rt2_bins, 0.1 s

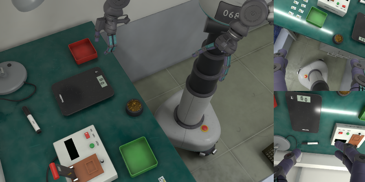R 295 -359 307, 23 -24 -94, 57 82 -7, 47, tips 0 -32 97, 8 26 97, -8 26 97. L 296 -46 323, 36 -35 -87, -50 -86 13, 83, tips 0 50 96, 8 -49 97, -8 -49 97. Camera 763 -118 844, -53 -15 -84, -28 96 1

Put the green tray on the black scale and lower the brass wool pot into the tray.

0 133 115 131 123 120 112 147 128 130 128 128 130 128 128 130 128 126 123 133 118 113 114 0 128 128 128 128 128 128 128 128 128
